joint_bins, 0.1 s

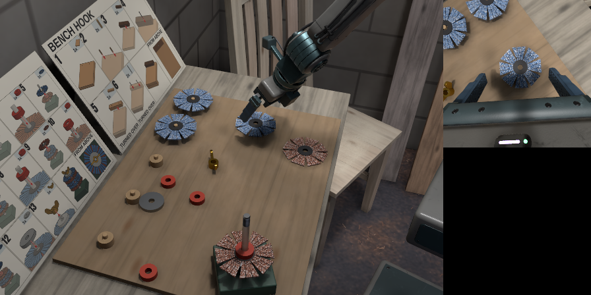R joints -21 27 -3 120 -60 16 -92, 576 109 85, 48 -12 -87, -23 -97 0, 110. Torso joints 528. Base. Camera 118 955 767, 43 -63 -65, -82 -57 1

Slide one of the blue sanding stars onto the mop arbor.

129 128 129 127 129 128 127 254 128 128 128 128
